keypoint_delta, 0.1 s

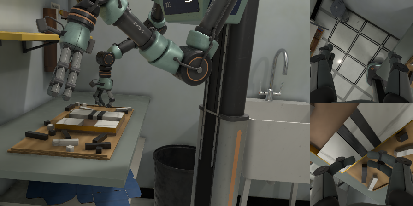R -228 342 1350, 0 100 0, -75 0 66, 24, tips 0 -22 130, 12 20 130, -12 20 131. L -203 121 593, -26 92 -30, -45 16 88, 126, tips 0 75 145, 12 -74 147, -12 -74 147. Base. Camera 410, 1 22 97, 100 -6 0

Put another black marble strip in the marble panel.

R501497505496500495505500504t500500500i500499500m500499500 L500500500 B500500500
